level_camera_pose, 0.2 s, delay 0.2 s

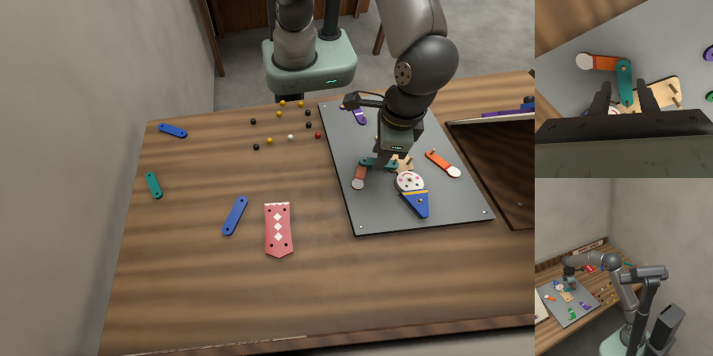R 205 464 314, 0 100 0, 22 0 98, 38. Camera 517, -8 86 51, 100 9 0
R551616328500600500522500598038

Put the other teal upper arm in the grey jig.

R529613328500600500534500594038
